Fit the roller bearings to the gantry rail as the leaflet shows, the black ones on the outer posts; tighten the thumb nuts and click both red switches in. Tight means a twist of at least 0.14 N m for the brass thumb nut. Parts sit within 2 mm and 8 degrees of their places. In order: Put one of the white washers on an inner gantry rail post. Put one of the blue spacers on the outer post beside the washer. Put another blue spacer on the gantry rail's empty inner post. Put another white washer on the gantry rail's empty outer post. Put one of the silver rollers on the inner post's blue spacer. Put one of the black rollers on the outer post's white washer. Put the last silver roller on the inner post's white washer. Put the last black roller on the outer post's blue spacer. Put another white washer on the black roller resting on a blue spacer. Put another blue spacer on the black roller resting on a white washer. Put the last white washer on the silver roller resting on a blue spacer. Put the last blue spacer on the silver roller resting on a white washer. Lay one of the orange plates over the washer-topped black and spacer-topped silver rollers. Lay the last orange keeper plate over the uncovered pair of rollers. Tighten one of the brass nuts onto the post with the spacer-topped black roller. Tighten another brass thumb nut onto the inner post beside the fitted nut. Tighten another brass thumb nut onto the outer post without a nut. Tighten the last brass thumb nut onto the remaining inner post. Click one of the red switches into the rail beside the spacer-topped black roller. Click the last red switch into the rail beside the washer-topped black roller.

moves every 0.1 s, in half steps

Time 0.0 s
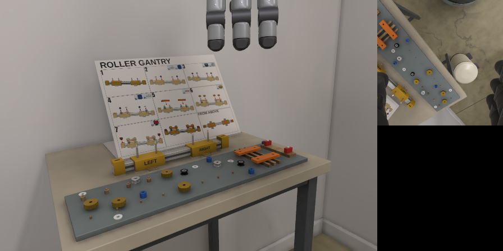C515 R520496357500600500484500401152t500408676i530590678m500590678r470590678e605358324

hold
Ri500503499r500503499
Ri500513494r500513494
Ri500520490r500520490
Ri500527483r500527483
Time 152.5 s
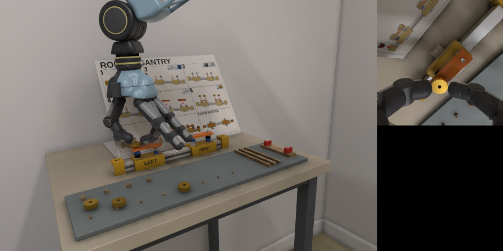C515 R465552408500600500593500464019t500478658i530623658m500520660r470625657e565437378

R500500500500514500500t500505500m500495500
R501498499500526500500t500499500m500499500
R501500499500552500500t500501498i500500499m500496498r500499501
R501500499500576500500t500503497i500497503m500494496r500495504
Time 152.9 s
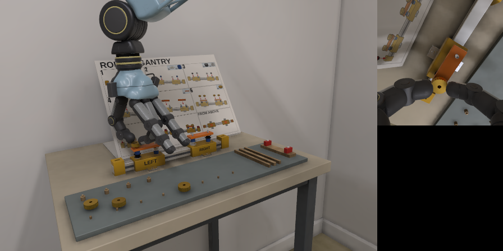C515 R465552408500600500579500439017t500478658i530621660m500518660r470624657e565435377

R500500497500588500500t500504497i500493506m500493496r500492507e491488487
R499500499500590500500i500492506r500493506
R499498499500588500500t500505498i500491506m500492497r500492506
R499498499501588499500i500493505r500492506
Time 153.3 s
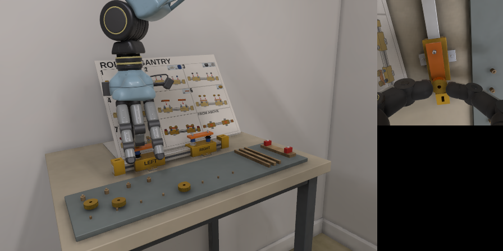C515 R465552408500600499526500403017t500478658i530611668m500518660r470614666e563433374

R499500499501588499500i500492505r500492506
R499500499500590500500i500492505r500492505
R499500499500592500500r500495503
R497500500500592500500i500495503
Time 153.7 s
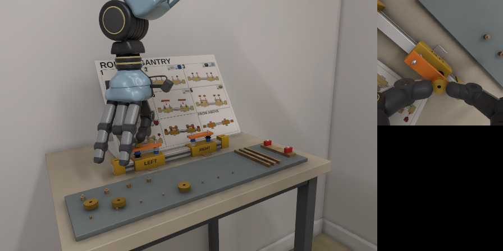C515 R465552407500600500460499408016t500478658i530603673m500518660r470606671e559430369

R497500500501592499500i500496502r500496502
R497500500501592499500
R497500500500592500500i500498501r500495502
R497502500500592500500i500498501r500496502
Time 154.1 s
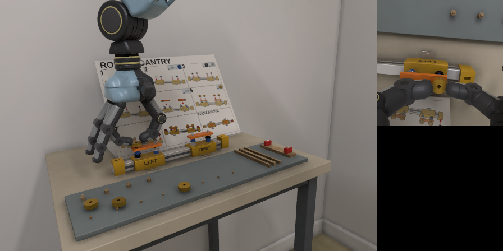C515 R464552407500600500411500454016t500478659i530600675m500518660r470601674e555428363

R499502501500592500500t500506497i500498501r500495502
R499500501501592499500r500495502
R499500501501588499500e486500480
R499500501500558500500
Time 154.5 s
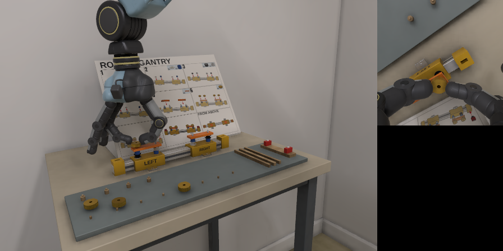C515 R464552408500600500402500517016t500478659i530598675m500517660r470596676e552428358

R499500501501524501500
hold
hold
R500500500500492500500t500505498i500499500m500494497r500499501
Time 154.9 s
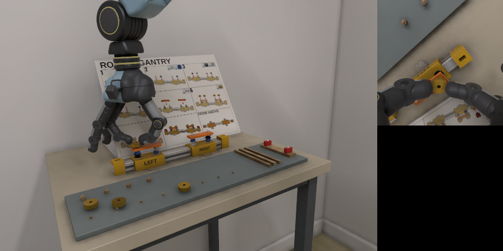C515 R464552408500600501403500522016t500478659i530598675m500517660r470596676e552427357

R500500500500482500500t500502499m500498499r500499500
R500500500500452500500t500499500i500501500m500501500r500500499
R500500500500420500500i500501500r500501500
R501500499499406499500t500499500m500502500r500501500
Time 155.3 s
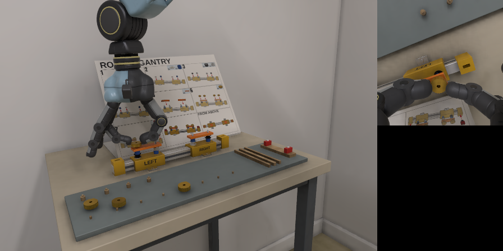C515 R464552408500600501402500480018t500477659i530599675m500518660r470596675e553427360

R501500499499404499500t500498500m500502500
R503500500499406501500i500508495m500504500r500509495
R503500500499406501500t500499500i500515491m500503500r500517491
R503500500500408500500i500520487r500517490
